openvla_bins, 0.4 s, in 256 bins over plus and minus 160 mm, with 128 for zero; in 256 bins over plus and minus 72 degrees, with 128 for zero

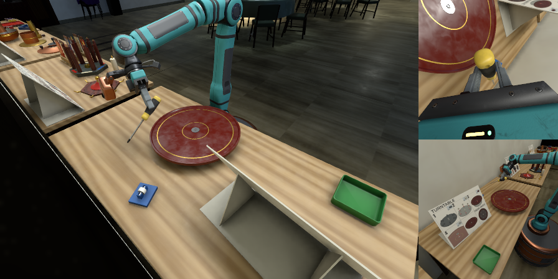R -221 -123 739, 40 92 7, 33 -7 -94, 33. Base. Camera 603, -2 -74 -67

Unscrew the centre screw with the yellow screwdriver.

187 92 124 148 200 126 58 128 128 128
